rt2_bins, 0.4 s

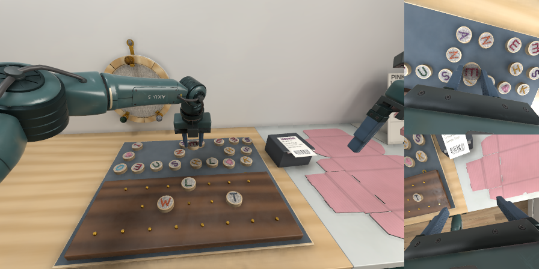R 353 -382 229, 13 -1 -99, 0 -100 1, 110. L 592 -10 81, 26 0 -97, -1 -100 0, 40. Base. Camera 119 -6 412, 85 -6 -53, -7 -100 0

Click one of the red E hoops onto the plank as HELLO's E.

0 128 128 128 128 128 128 0 84 153 132 130 128 237 185 128 128 128
